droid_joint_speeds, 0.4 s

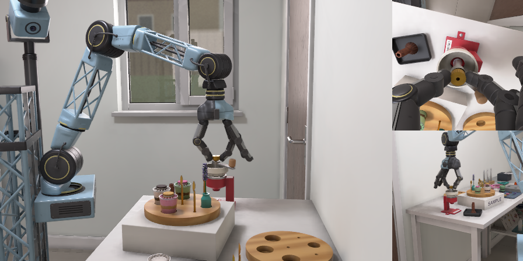R joints 10 19 -35 93 12 72 -35, 562 -378 170, 1 2 -100, 98 -21 0, 18, tips 0 -21 175, 30 94 177, 0 20 177, -30 102 174. Torso joints 303. Camera 222 -1555 417, 23 96 -14, 97 -23 -1

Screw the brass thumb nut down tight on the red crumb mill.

[-0.19, 0.04, -0.27, 0.01, 0.12, 0.01, 1.55, 0.97, 0.000, 0.000, 0.000, 0.000, 0.000, 0.000, 0.000, 0.000, 0.000, 0.000, 0.000, 0.000, 0.000]
